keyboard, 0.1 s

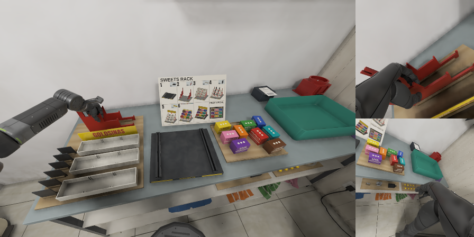R 491 320 37, 0 100 0, 38 0 92, 96, tips 15 -12 123, 21 106 124, 4 106 125, -13 107 122, -28 104 102. L -440 492 532, 0 100 0, 20 0 -98, 17, tips 15 -31 124, 24 -63 126, 6 -63 125, -10 -41 66, -21 -40 59. Base. Camera 611, 0 68 73, 100 0 0

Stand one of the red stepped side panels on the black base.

L> f1 w1
